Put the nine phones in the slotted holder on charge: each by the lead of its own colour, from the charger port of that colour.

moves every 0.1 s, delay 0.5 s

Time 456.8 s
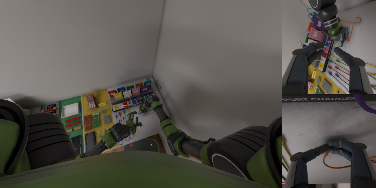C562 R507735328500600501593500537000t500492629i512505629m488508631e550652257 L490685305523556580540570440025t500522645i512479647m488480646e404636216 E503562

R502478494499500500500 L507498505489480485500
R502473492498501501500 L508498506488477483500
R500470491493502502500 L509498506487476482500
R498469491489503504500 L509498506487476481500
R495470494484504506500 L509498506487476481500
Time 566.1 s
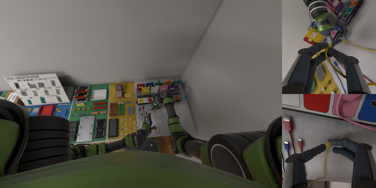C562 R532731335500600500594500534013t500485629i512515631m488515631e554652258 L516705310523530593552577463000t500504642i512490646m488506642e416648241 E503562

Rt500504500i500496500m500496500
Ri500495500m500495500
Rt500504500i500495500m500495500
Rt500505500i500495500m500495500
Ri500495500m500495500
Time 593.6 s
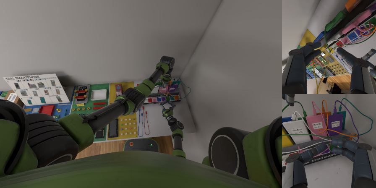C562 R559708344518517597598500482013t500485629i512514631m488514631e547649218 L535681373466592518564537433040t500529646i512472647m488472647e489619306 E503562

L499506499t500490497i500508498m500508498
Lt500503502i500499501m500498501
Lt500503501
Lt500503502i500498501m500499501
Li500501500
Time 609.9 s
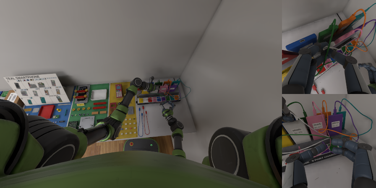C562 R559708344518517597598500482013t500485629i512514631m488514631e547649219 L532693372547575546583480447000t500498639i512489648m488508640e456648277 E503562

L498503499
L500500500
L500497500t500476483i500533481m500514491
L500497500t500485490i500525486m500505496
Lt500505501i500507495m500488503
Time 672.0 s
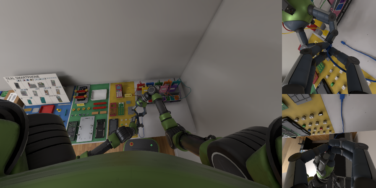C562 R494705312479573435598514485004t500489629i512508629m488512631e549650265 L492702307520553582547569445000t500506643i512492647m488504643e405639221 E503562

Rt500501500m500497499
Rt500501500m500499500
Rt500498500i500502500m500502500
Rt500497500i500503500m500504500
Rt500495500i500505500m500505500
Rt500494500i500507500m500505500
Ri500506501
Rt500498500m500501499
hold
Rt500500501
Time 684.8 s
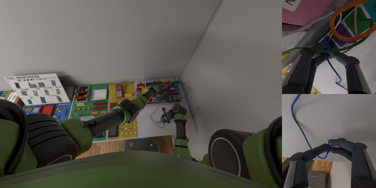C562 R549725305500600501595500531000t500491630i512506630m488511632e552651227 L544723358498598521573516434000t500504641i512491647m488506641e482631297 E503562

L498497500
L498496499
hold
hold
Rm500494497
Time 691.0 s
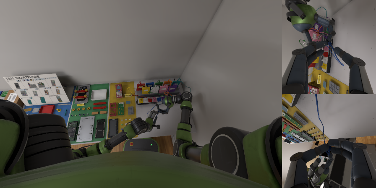C562 R536699319446577466581537455000t500491630i512506630m488510631e556653248 L528690307555549568508578438026t500522646i512479646m488479647e422649237 E503562

hold
hold
L503502497503495496500
L507505496506491492500
L509509496508487488500
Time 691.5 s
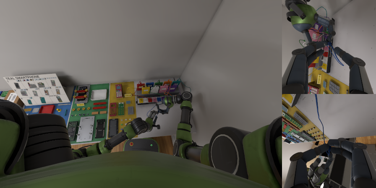C562 R536699319446577466581537455000t500491630i512506630m488510631e556653248 L528690307555549568508578438026t500522646i512479646m488479647e422649237 E503562

L510510498508486486500
L508510500508485486500
L506508501508486486500
L504505501506490490500
hold
Rt500504497m500496499 L501501499
hold
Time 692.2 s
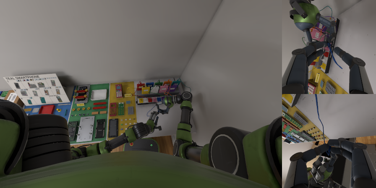C562 R536699319446577466581537455000t500491630i512506630m488510631e556653248 L531693307550537579525581446026t500522646i512479646m488479647e420649240 E503562

hold
hold
hold
hold
hold
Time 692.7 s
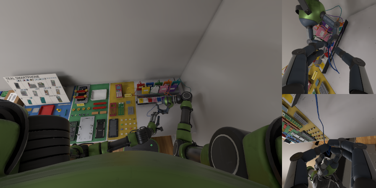C562 R536699319446577466581537455000t500491630i512506630m488511631e556653248 L532694308544527586539580455026t500522646i512479646m488479647e420649242 E503562

hold
hold
L500503504502501499500
L501506509503501499500
Rt500502499m500494497 L501508513505502499500
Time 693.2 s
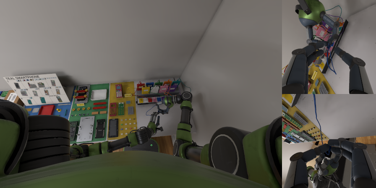C562 R536699319446577466581537455000t500492629i512506630m488511632e556653248 L532694308544527586539580455026t500522646i512479646m488479647e420649242 E503562

L501508513505502499500
L500507511
L500505509
hold
hold
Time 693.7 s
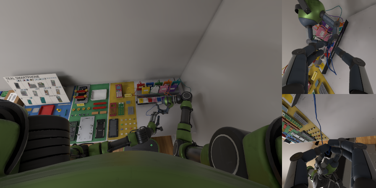C562 R536699319446577466581537455000t500492629i512506630m488511632e556653248 L532696310545525586539581456026t500522646i512479646m488479647e421649241 E503562

hold
Lt500495500i500504500m500505500
Lt500494500i500505500m500506500
Lm500506500
Lt500494500i500505500m500506500
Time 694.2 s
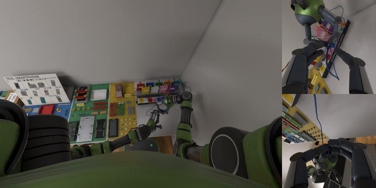C562 R536699319446577466581537455000t500491629i512506630m488511632e556653248 L532698314546521586539582458026t500522646i512479646m488479647e423650241 E503562

Lt500494500i500505500m500506500
Lt500494500i500505500m500506500
Lt500494500i500505500m500506500
Lt500494500i500505500m500506500
Lt500499499i500505500m500506499
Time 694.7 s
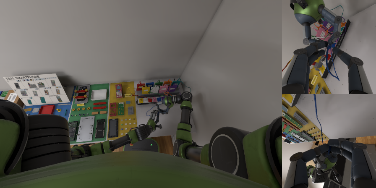C562 R536699319446577466581537455000t500491629i512506630m488511632e556653248 L532698314546522586539582458016t500517646i512483646m488484647e423650241 E503562

Lt500498499i500501500m500502499
Lt500487493i500509495m500509495
Lt500475486i500518491m500517491
Lt500480489i500515492m500513493
Lt500486493i500514494m500509496
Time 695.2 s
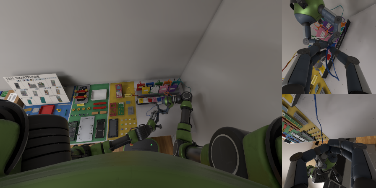C562 R536699319446577466581537455000t500491629i512506630m488511632e556653248 L532698314546522586539582458001t500509646i512489647m488492647e423650241 E503562

hold
Li500515493
hold
hold
Rt500501499m500497498
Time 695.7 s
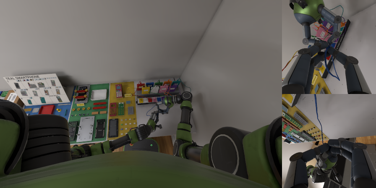C562 R536699319446577466581537455000t500491630i512506630m488510632e556653248 L532698314546522586539582458000t500505644i512490646m488499644e423650241 E503562

Rt500499500m500499500
Rt500498500i500502500m500502500
Rt500497500i500503500m500504500
Rt500496500i500505500m500505500
Rt500492500i500509500m500507500
Ri500508501m500505500
Rt500496500m500503499
hold
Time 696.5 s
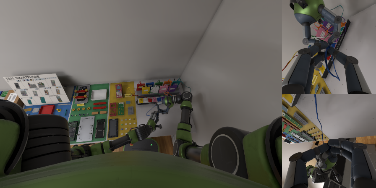C562 R536699319446577466581537455003t500489629i512507629m488511632e556653248 L532698314546522586539582458000t500505644i512490646m488499644e423650241 E503562

hold
R501499500
R504497503
R506496505
hold
hold
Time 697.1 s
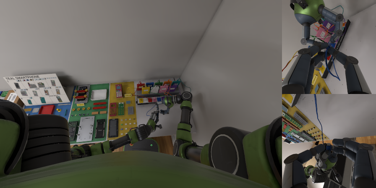C562 R536699319446577466581537455018t500482629i512516630m488517631e556653248 L532698314546522586539582458000t500505644i512490646m488499644e423650241 E503562

hold
Lt500487494i500516492
hold
hold
hold
hold
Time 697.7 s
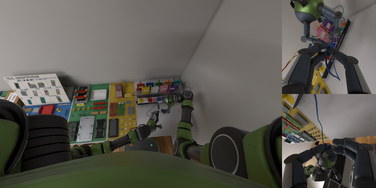C562 R537698320446577466581537455018t500482629i512516630m488517631e556653249 L532698314546522586539582458000t500505644i512490646m488499644e423650241 E503562

hold
R502498501
R506497503t500503498i500498499m500498499
R514495502500503500500t500502500i500498500m500497500 L500497502498499500500
R521495497500507500500t500502500i500499500m500499500 L500494505495496500500
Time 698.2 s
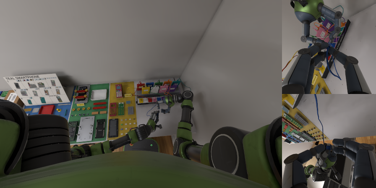C562 R537698321446577466581537455018t500482629i512516630m488517631e556653249 L532698314546522586539582458000t500505644i512491646m488499644e423650241 E503562

R529495485500513500500t500503499i500498499m500498499 L500487511490492500500
R533497472500518500500t500501500i500499500m500499500 L500482515486489499500
R535498463500520499500t500502499i500498500m500498500 L500477518483486499500
R534499461501520498500t500499501i500500501m500500501 L500475520481485499500
R529501467503514496500 L499474521480484499500
R523503476505507493500 L499474523479484499500
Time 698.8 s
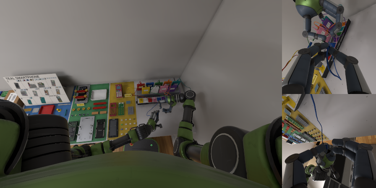C562 R543697320444577470578537450014t500484629i512515630m488515630e557653248 L532697315544525586540580456000t500505644i512491646m488499644e424650240 E503562

R515506487507498489500 L499474523479484499500
R510507495509491486500 L500474524479484499500
R506508499510487484500 L499474524480483500500
R505509501510485484500 L499474523480483500500
R504509501510483484500 L499473523480483500500
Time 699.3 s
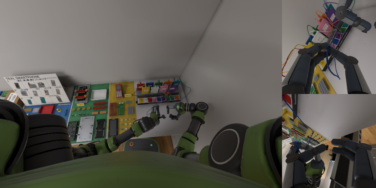C562 R555697309441579485566537435013t500485629i512514630m488515631e549652237 L532688324527546584551568446000t500505644i512491646m488499644e433652244 E503562

R504510502510483485500 L499473523479484499500
R504510502510482485500 L498474526479484499500
R505510502509482486500 L497476529480486499500
R505510502509481486500 L492479539481488500500
R505510502508480487500 L488482548481492500500
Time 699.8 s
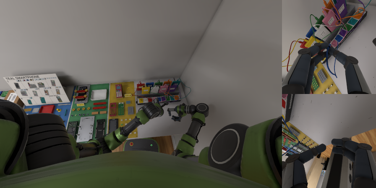C562 R559700307460591488582530450013t500485629i512514631m488515631e548652234 L531679332510568573563552442000t500505644i512491646m488499644e447653252 E503562

R505510502508480487500 L483485559482495499500
R504510502508479488500 L480488566483498499500
R504510502507480488500 L479494568484499498500t500487494i500517492
R504510502506480489500 L480500565485500498500
R504509501505484491500 L482511559486500498500
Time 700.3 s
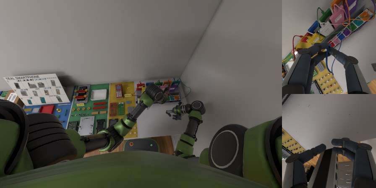C562 R561705309480598492595517475013t500485629i512514631m488515631e548652233 L530671345499585553574536443000t500505644i512491646m488499644e461649268 E503562

R503506500503488494500 L484520551487500499500
R502503500502493496500 L487527541489500499500t500485493i500518491m500510495
R500501499501496498500 L489528531490500499500t500481490i500521489m500513493
R500500499 L492525519492500499500t500478487i500524487m500515491
L494518510t500475484i500526484m500517489
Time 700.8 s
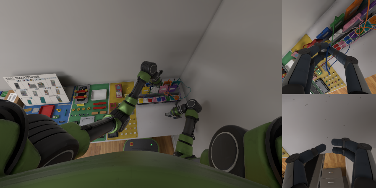C562 R564709310497600498600503502013t500485629i512514631m488515631e549652231 L523670369500595533575521438000t500505644i512491646m488499644e468640291 E503562

L496511504497500499500t500480488i500523487m500513492
Lt500486493i500519490m500509495
Lt500489495i500517492m500507497
hold
Lt500487494
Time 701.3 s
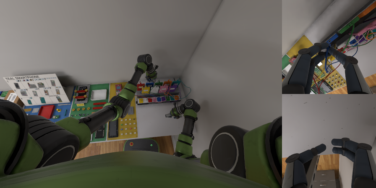C562 R564710310500600500600500509013t500485629i512514631m488515631e550652231 L519680381501598520576512436000t500504644i512491646m488501643e469632303 E503562

hold
L500500499500501501500
L501502500495504503500
L503505502491507505500
L502507502491507504500
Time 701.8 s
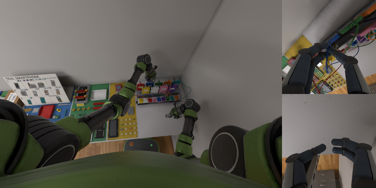C562 R565710310500600499600500509013t500485629i512514631m488515631e550652231 L519682382502598518576511435000t500505645i512491646m488500644e469631304 E503562

L501508501
L500508499
L499507498
L499507498
L499506498
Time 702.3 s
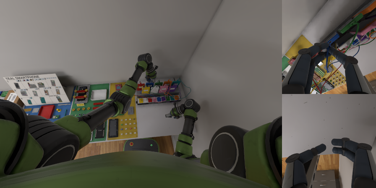C562 R565710310500600500600500509013t500485629i512514631m488515631e550652231 L520683382499599512572509431000t500505645i512491646m488500644e472626309 E503562

L499507499
L499507500
L498510500
L498513500t500483491i500520490m500511494
L497516500t500479488i500523488m500514492
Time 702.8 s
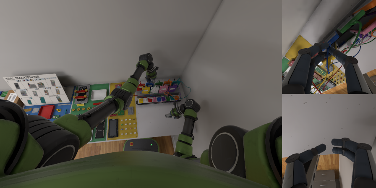C562 R565710310500600500600500509013t500485629i512514631m488515631e550652231 L520686382498599510570508429000t500505645i512491646m488500644e472624311 E503562

L497517500t500476486i500525486m500516490
L497517499t500471480i500524488m500518489
L497516499t500469477i500527485m500520486
Lt500469476i500528484m500521486
Li500529484
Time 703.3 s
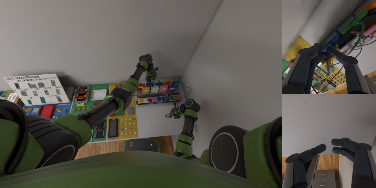C562 R565710310500600500600500509013t500485629i512514631m488515631e550652232 L520688384499599511570508429000t500504644i512491645m488501644e473624312 E503562

Lt500471479
L496510499499500501500
hold
hold
L496505499
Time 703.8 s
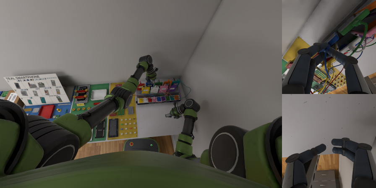C562 R564710311500600500600500509013t500485629i512514631m488515631e550652233 L520690384499599511570509429000t500501641i512490645m488505641e473623313 E503562

L497501499
L497498499
L498495499
L498495499
L499495499
L499495499
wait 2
